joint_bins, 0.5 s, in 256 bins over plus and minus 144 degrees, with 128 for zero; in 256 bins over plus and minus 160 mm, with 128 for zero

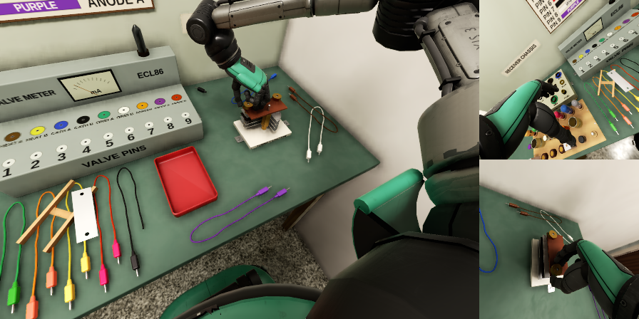R joints 116 37 -122 86 95 -106 163, 508 -286 902, 1 0 -100, -51 -86 0, 28, tips 15 25 125, 23 69 125, 6 68 125, -10 40 66, -22 39 60. L joints 85 127 -52 140 105 -66 20, 320 378 1071, 0 0 -100, -100 0 0, 96, tips 15 12 123, 21 -106 124, 4 -106 125, -13 -107 122, -28 -104 102. Torso joints 221. Base. Head -28 47. Camera 134 -37 1260, 49 -32 -81, -46 -89 7

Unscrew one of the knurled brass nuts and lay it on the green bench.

128 128 128 128 128 128 128 16 129 135 126 128 125 127 128 124 127 128 128 126 128 129 127 128 128 128 128 128 128 128 255 128 128 128 128 128 128 128 128 128 128 128 128 128 128 128 128 128 128 128 128 128
